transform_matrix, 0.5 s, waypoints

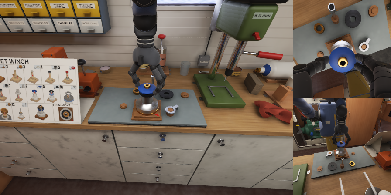R 619 79 167, 0 -2 -100, -32 -95 2, 73, tips 0 -48 176, 15 47 178, -15 48 178. Camera 140 10 498, 77 11 -63, 14 -99 0
matrix: 0.948 -0.319 0.000 0.619 -0.319 -0.947 -0.021 0.079 0.007 0.020 -1.000 0.167; gripper: 0.073; thumb: 0.000 -0.048 0.176; index: 0.015 0.047 0.178; middle: -0.015 0.048 0.178

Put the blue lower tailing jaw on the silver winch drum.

matrix: 0.948 -0.319 0.000 0.620 -0.319 -0.948 -0.022 0.079 0.007 0.020 -1.000 0.155; gripper: 0.059; thumb: 0.000 -0.033 0.174; index: 0.015 0.035 0.177; middle: -0.015 0.036 0.177
